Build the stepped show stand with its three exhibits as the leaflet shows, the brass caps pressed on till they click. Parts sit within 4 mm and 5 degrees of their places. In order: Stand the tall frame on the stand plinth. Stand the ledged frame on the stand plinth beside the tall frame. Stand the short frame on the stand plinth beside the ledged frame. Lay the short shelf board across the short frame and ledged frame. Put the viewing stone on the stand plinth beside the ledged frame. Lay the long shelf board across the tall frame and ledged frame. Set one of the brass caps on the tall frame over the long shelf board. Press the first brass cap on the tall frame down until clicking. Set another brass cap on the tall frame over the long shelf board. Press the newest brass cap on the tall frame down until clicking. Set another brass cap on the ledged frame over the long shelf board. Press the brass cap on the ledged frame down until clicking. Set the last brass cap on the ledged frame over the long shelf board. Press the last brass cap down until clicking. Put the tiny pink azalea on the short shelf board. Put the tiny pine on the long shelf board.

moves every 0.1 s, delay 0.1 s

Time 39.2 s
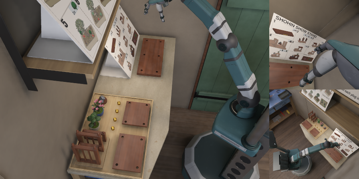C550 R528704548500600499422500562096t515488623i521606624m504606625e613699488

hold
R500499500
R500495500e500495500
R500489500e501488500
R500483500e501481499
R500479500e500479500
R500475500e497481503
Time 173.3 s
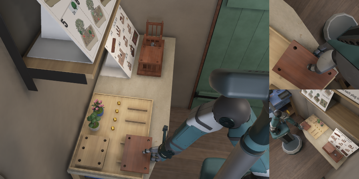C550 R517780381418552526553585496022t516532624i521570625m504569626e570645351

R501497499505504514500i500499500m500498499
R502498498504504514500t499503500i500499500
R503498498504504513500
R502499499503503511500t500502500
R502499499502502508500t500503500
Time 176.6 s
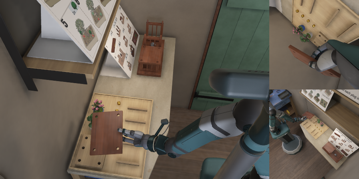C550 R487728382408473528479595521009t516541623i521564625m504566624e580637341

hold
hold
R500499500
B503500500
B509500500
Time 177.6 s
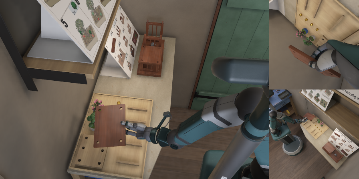C550 R491728392408473528479595521009t516541623i521564625m504566624e583637350

B546500497
B551500497
B556500497
B561500497
B565500497
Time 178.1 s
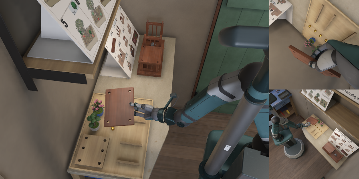C550 R501728421408473529479595521009t516541623i521564625m504566624e594637380

B568500497
B571500497
B573500496
B575500496
B576499496
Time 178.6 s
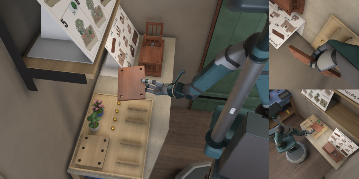C550 R514728453409473530479595521009t516541623i521564625m504566624e604637407

B577499496
B576500497
B576500499
B574500497
B572500496
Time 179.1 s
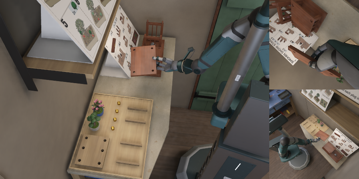C550 R529728492409473531479595522009t516541623i521564625m504566624e618637445

B570500496
B568500496
B564500497
B559500497
B555500497
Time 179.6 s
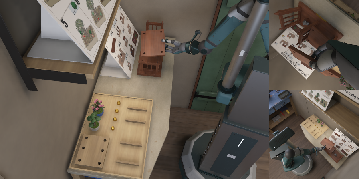C550 R542728526409473532479595522009t516541623i521564625m504566624e632637479

B550500497
B545500498
B539500498
Rt503511495 B533500499
B527500499
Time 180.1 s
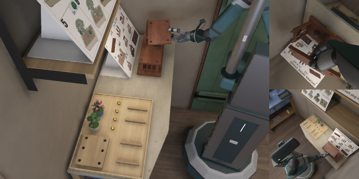C550 R552728550410473533480595522009t516541623i521564625m504566624e642637503

B521500499
B514500499
B507500500
hold
hold
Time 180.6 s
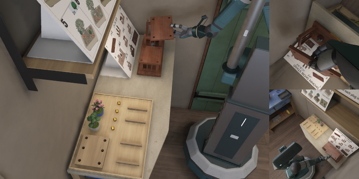C550 R555728557410473533480595522009t516541622i521564625m504566624e645637512

hold
hold
B499500500
B491500500
B479500500
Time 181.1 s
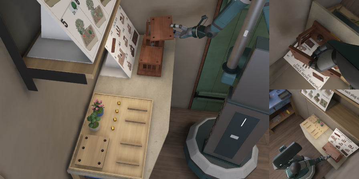C550 R555728557410473533480595522009t516541622i521564625m504566624e645637512

B473500501
B480500501
hold
hold
hold
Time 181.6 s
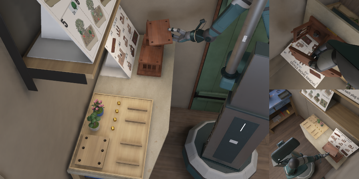C550 R552728549410473533480595522009t517542622i521564625m504566624e642637503

hold
hold
hold
B499500500
B492500500
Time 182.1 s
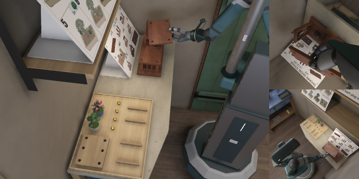C550 R552728549410473533480595522009t517542622i521564625m504566624e642637503

B482500500
B477500500
B484500500
hold
Rt501510496i499493498
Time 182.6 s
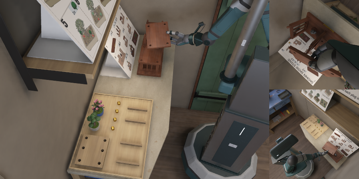C550 R549728541410473533480595522009t517542622i521564625m504566624e639637497

hold
hold
hold
hold
hold
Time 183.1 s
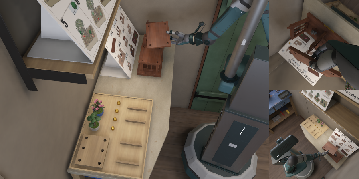C550 R549728542410473533480595522009t516541622i520564625m504566624e639637497

hold
hold
hold
R498500510500502501500
R496500522501504501500
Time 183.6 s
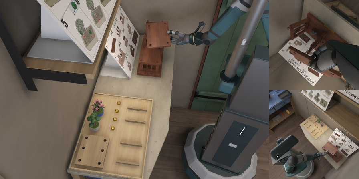C550 R549728543410473534480595522009t516541622i520564625m504566624e639637497

R494500536501506502500
R493501544501507503500
R493503547501507502500
R494506546501507502500
R498510535501505502500
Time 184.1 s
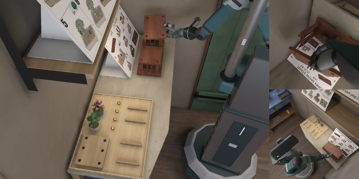C550 R545729563415470542480594526009t516541622i520564625m504566624e634642504

R501512522500504501500
R502508510
hold
R501500501
hold
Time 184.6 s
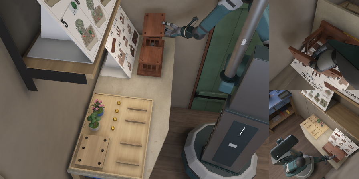C550 R545733571417469546480594527009t516541622i520564625m504566624e630646510

hold
hold
R500502500
R499505500
R499506500
R500507500
